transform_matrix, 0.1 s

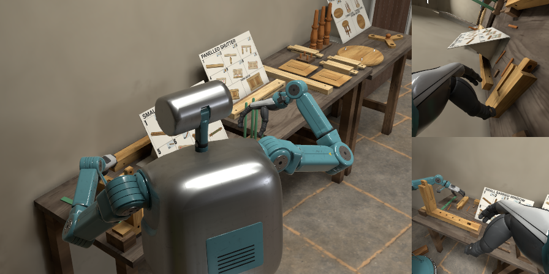R 368 -335 334, -17 48 -86, 91 41 5, 74, tips 15 2 124, 22 91 125, 4 91 126. L 640 154 113, 52 7 -85, -51 82 -25, 72, tips 15 -3 124, 21 -91 126, 4 -91 125. Base. Camera -1162 592 1387, 77 -37 -52, -44 -90 0
right matrix: -0.379 0.910 -0.168 0.368 0.776 0.411 0.478 -0.335 0.504 0.051 -0.862 0.334; gripper: 0.074; thumb: 0.015 0.002 0.124; index: 0.022 0.091 0.125; middle: 0.004 0.091 0.126
left matrix: -0.683 -0.512 0.521 0.640 -0.567 0.821 0.065 0.154 -0.461 -0.251 -0.851 0.113; gripper: 0.072; thumb: 0.015 -0.003 0.124; index: 0.021 -0.091 0.126; middle: 0.004 -0.091 0.125
base: 0.000 0.000 0.000

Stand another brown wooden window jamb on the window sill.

right matrix: -0.372 0.926 -0.064 0.366 0.810 0.357 0.465 -0.379 0.454 0.121 -0.883 0.346
left matrix: -0.688 -0.486 0.539 0.654 -0.539 0.839 0.068 0.140 -0.485 -0.244 -0.840 0.101; gripper: 0.073
